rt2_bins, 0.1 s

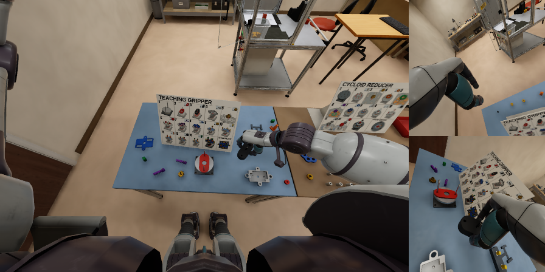R 377 -206 133, 2 1 -100, 64 76 2, 25, tips 21 25 153, 22 87 155, 9 55 80. L 663 181 651, 0 0 -100, -100 0 0, 12, tips 22 -35 154, 23 -81 155, 9 -54 93. Base. Head 0 60. Camera 98 0 748, 50 0 -87, 0 -100 0

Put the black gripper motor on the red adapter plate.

0 125 146 134 127 127 141 233 128 128 128 128 128 128 128 128 128 128 128 128 128 128 128 229 128 128 128 128 128 128 128 128 128 128 128 128 128 128
